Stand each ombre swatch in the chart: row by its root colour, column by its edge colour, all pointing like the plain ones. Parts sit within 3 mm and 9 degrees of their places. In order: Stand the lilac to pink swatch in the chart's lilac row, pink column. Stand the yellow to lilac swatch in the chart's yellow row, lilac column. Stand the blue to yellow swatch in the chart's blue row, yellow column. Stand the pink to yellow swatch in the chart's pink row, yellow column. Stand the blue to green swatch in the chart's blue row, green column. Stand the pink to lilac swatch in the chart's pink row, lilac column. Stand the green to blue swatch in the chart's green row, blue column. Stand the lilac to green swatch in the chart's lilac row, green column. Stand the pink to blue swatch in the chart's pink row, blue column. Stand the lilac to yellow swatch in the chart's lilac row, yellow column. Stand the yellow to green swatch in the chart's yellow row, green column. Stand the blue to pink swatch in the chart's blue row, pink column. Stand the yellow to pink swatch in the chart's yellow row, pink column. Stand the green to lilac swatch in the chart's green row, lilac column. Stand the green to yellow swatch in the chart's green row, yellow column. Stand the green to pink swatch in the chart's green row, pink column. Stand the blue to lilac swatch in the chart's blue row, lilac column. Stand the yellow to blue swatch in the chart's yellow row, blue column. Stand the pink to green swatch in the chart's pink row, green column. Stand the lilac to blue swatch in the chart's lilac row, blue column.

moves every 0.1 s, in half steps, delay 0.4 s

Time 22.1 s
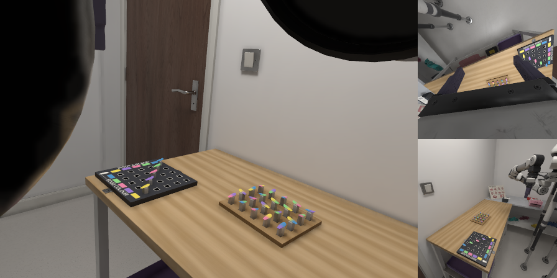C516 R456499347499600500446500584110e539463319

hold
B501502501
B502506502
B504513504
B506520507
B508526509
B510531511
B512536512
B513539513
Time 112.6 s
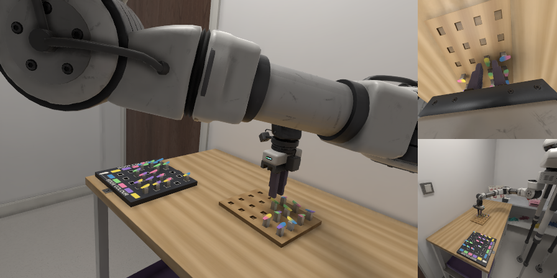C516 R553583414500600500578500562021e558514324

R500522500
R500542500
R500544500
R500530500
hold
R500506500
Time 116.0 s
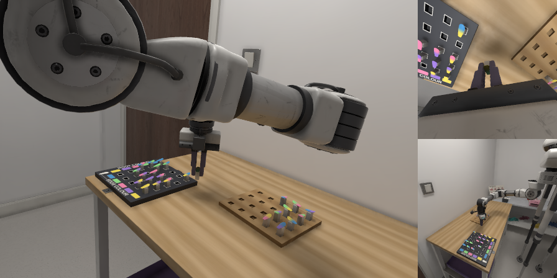C516 R494578428500600500599500490011e548520355

R378500530502546500500
R390502527500542500500
R408506523500538502500
R439518514500530502500
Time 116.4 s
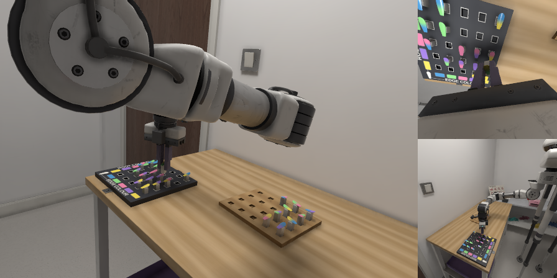C516 R469578434500600500591500460011e535523372

R465528508502520502500
R486534503
R496532502
R500520500
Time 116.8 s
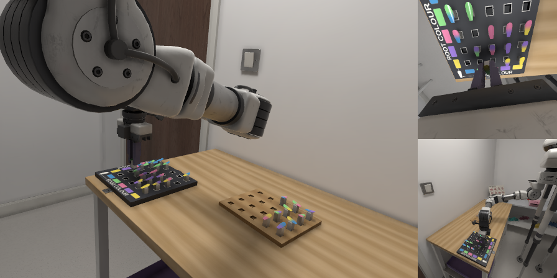C516 R446579440500600499576500434011e519525386

hold
hold
R502500500
hold
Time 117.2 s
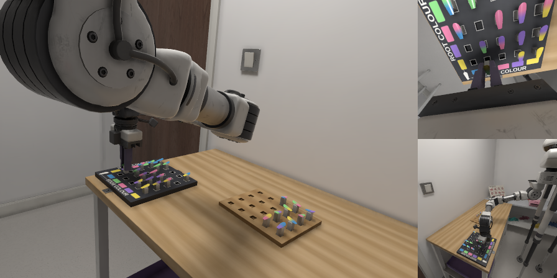C516 R442585441500600500569500428011e515528387

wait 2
R500508500
R500516498
R500522498
R502520500
R502518500
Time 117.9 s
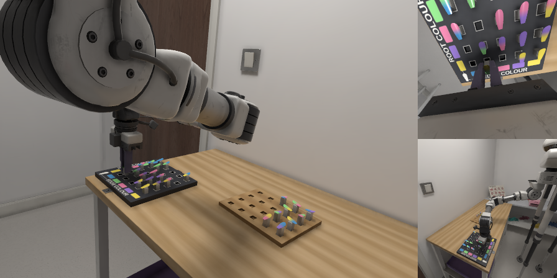C516 R442586441499600500570501428011e515528387

R502516500
R500512500
hold
hold
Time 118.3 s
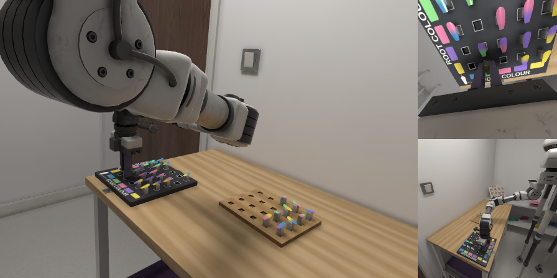C516 R442590441499600501570501428011e515530386

R500500498500500498510
hold
hold
hold
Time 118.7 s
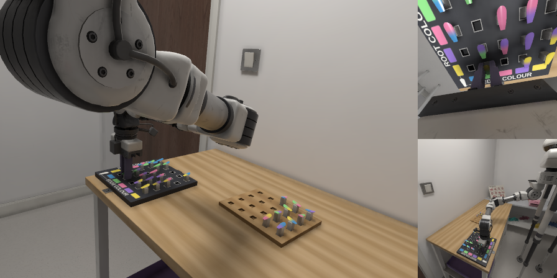C516 R442591441499600500569501428011e515531386

hold
hold
hold
hold
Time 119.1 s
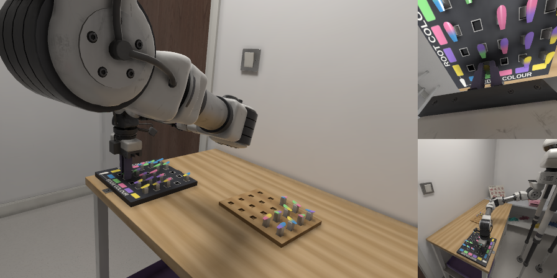C516 R442591441500600500569500428019e515531386

R500480502
R502462500
R514452499
R532458495500502500500
R563470490e547494469
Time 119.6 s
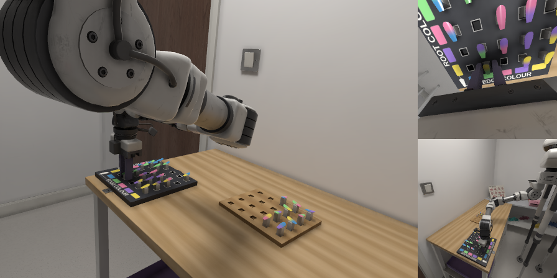C516 R442591440500600500570500428021e515531386

R591480485498502500500e563500451
R615490480498502500500
R622496478498504500500
R628500477
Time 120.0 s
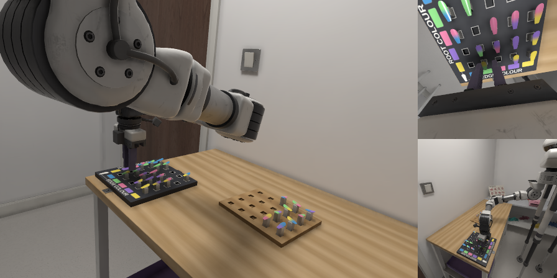C516 R446583440500600501569500428021e517527386

R629500479500502500500
R629502479500502500500
R629502479500504500500
R628500477
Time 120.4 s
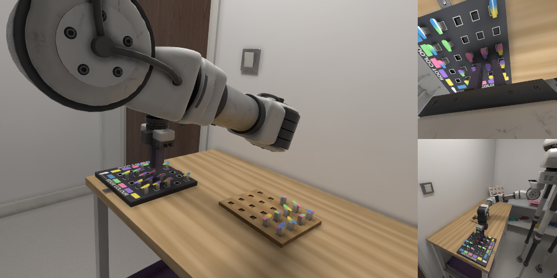C516 R469581436500600500568500426021e532527374

R628500477e539496428
R627500479498502498500
R627500479500504498500
R629498479500504500500
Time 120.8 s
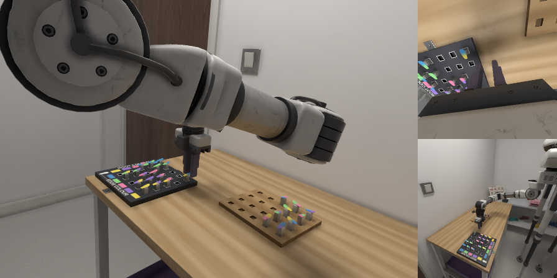C516 R495581432499600500566501425021e544525358

R631500479500504500500
R629500479
R625500479500502498500
R617500480500502498500
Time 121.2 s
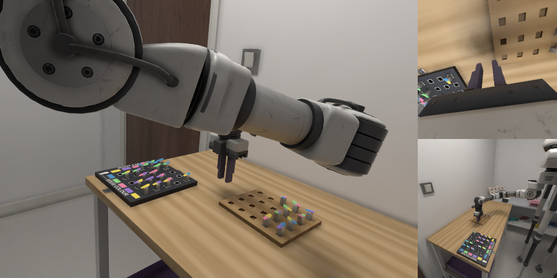C516 R521581427500600500565500424021e552524344

R605500483500504500500
R575506486
R545510491
R518512496500500498500
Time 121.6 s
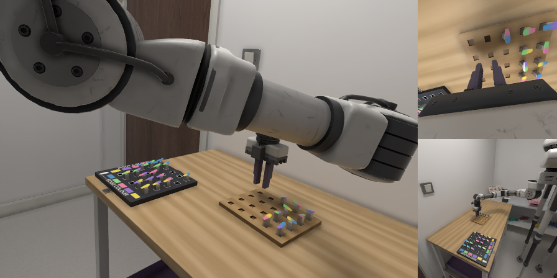C516 R547581423500600500564500423021e555521334

R506510499
R500508502
hold
hold
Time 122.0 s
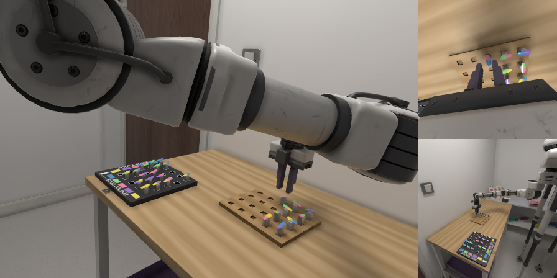C516 R560582421499600500562501422021e556520330

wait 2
R498520498e496518498
R498538496
R500542496
R502530500
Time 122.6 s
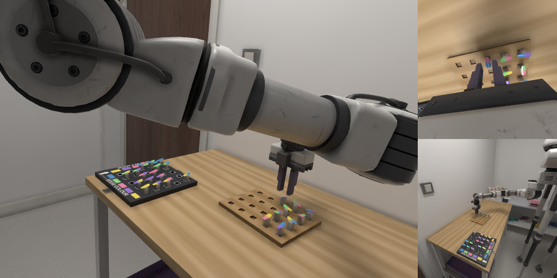C516 R561583421500600500562500422021e556520330

R500516500
hold
hold
R500500500500500500487
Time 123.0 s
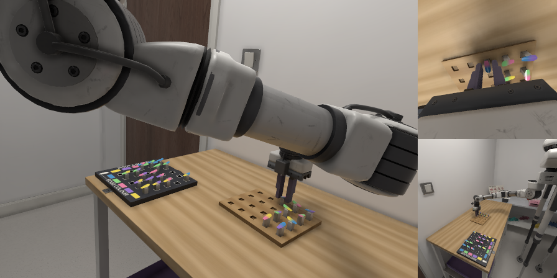C516 R561590420500600500562500422021e555524330

hold
hold
hold
hold
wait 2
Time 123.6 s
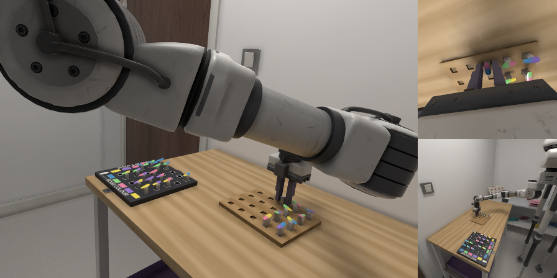C516 R560591420500600500562500422021e555525330

hold
R500484500
R498468500500498500500
R494452503500484500500
R483450508500468500500
R458454520500442500500
R433466533500418500500
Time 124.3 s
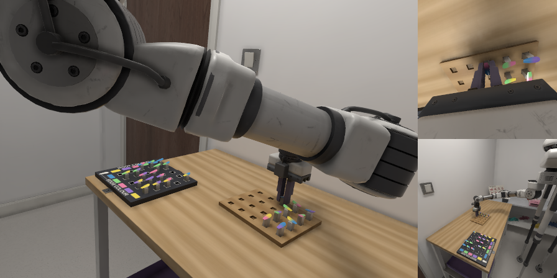C516 R560590420500600500562500422011e555524330

R410480543498402500500
R400492548498394500500
R395498551498390502500
R394500549500390502500e478496564
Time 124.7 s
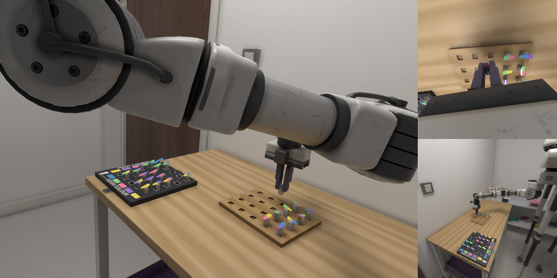C516 R557581422500600500578500437011e556519331

R394500549500390500500e473498569
R394500549500390500500
R395500551500390500500
R395500551500390502500
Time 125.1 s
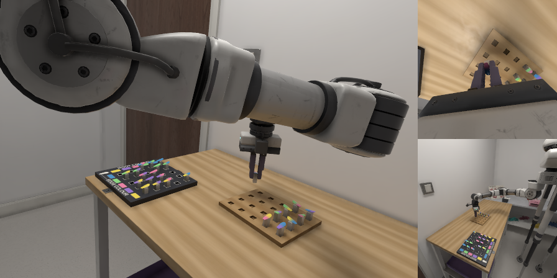C516 R537578431500600500600500504011e554515343

R395500551500388500500
R395500551500388500500
R395500551500390500500
R396500549500392500500e439498571
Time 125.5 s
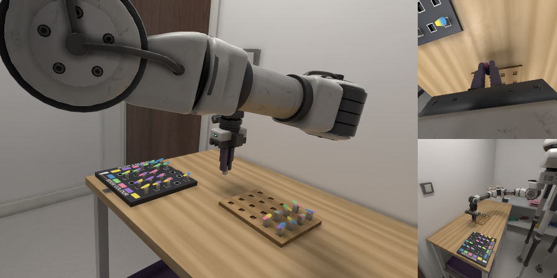C516 R516578441500600500569500573011e548514357

R404502544500396500500e438500565
R417506538500406500500e443500554
R443518528500428500500e457504536
R468528517500454500500e474510519
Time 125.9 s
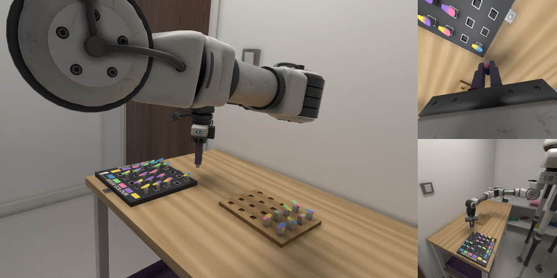C516 R494578452500600500498500600011e538511372

R489536507500478500500e487516507
R496534502500492502500e494518501
R500522500e500512498
R502508500500500500500e500508498
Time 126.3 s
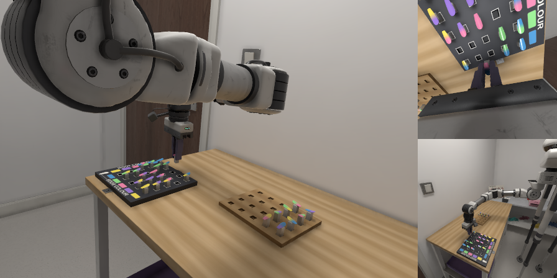C516 R477580459500600500438500579011e526511383

R502500498e502502498
hold
R500500500
hold
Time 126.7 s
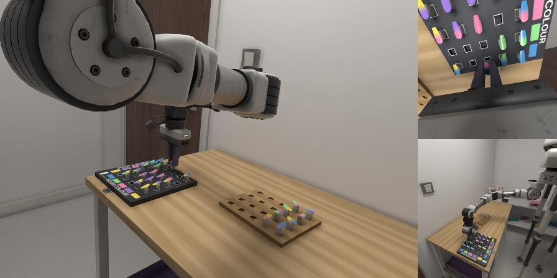C516 R476586460499600500430500572011e524514384

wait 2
R498508502
R498516502
R498520502
R500516502
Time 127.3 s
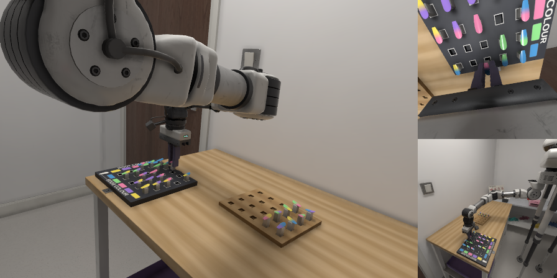C516 R476586460500600500431500572011e524515384

R498516500
R500518500
hold
hold
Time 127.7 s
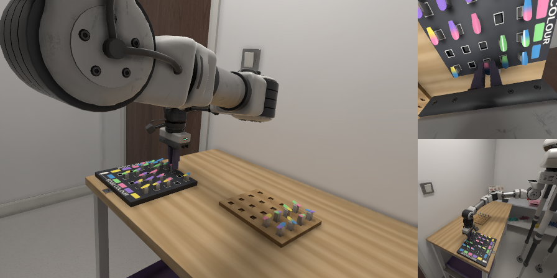C516 R476589461500600500431500572011e524516385

R500502500
hold
hold
R500502500500500500510
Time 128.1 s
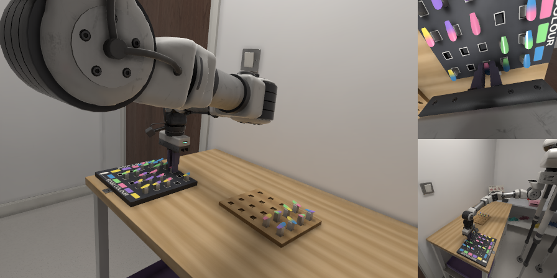C516 R476591460500600500431500572012e523517385

hold
hold
hold
hold
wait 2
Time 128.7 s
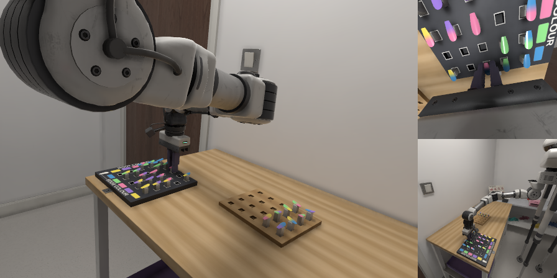C516 R476591460500600500431500572019e523517385

hold
R500480500
R502460500
R509452491
R522458478500502500500
R546470455
R566480435500504500500
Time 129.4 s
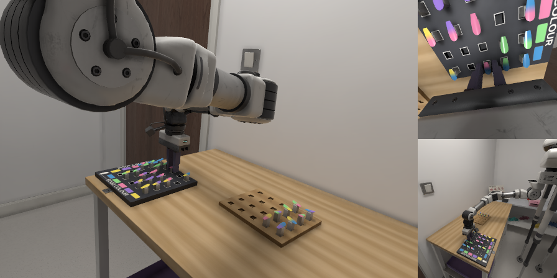C516 R476589460500600500431500572021e523517385

R582492415
R589498407500504500500e579500406
R593500404498504500500e574502396
R593502404498504500500
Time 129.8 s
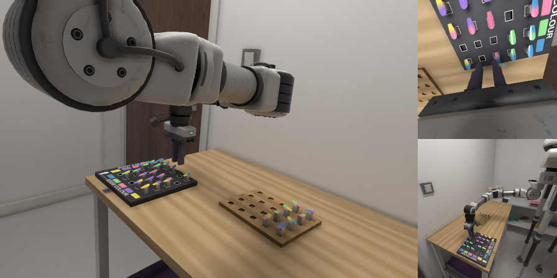C516 R482581454500600500431500573021e529512381

R593502404
R591502404498504500500
R593500406
R593500404498504500500e532498380
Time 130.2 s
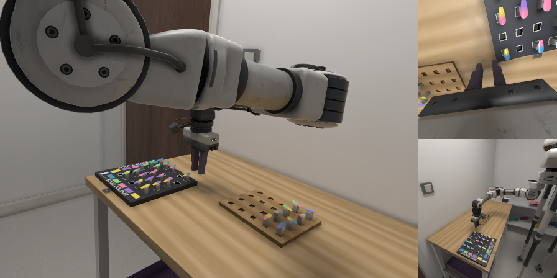C516 R500581436500600500433500575021e545511362

R593500404e524496379
R589500407500504500500e516494378
R584500413500504500500
R573502424498504500500
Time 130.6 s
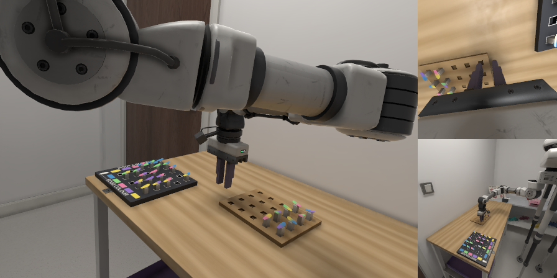C516 R519581417500600500435500576021e556509339

R553506446
R531510469
R515512486
R506512495
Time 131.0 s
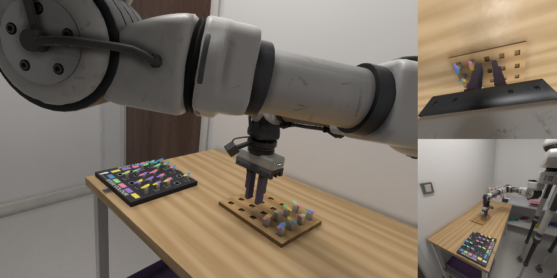C516 R536581399500600501437499578021e560508314

hold
hold
hold
hold
